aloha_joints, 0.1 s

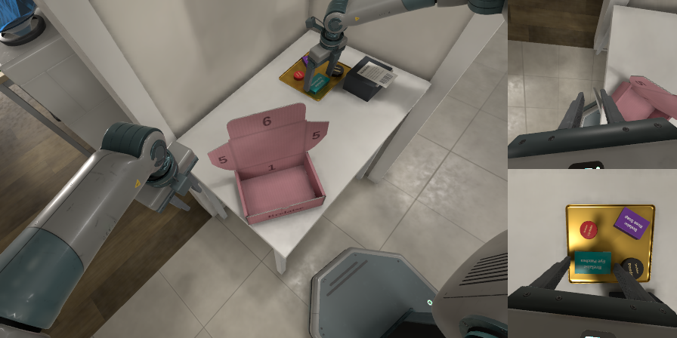R joints 94 29 -120 66 -79 59 -147, 777 -275 833, 14 1 -99, 4 -100 0, 105. L joints 115 57 -120 111 -83 72 -106, 579 341 983, 9 -4 -99, 40 -91 8, 40. Torso joints 697. Base. Camera 267 304 1539, 44 -21 -88, -58 -81 -10
[2.015, 0.988, -2.093, 1.938, -1.444, 1.260, -1.842, 0.31, 1.635, 0.503, -2.092, 1.155, -1.386, 1.030, -2.558, 0.82, 0.697, 0.000, 0.000, 0.000]

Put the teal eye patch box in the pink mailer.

[2.016, 0.989, -2.093, 1.939, -1.444, 1.260, -1.842, 0.31, 1.622, 0.500, -2.092, 1.148, -1.391, 1.022, -2.559, 0.80, 0.698, 0.000, 0.000, 0.000]
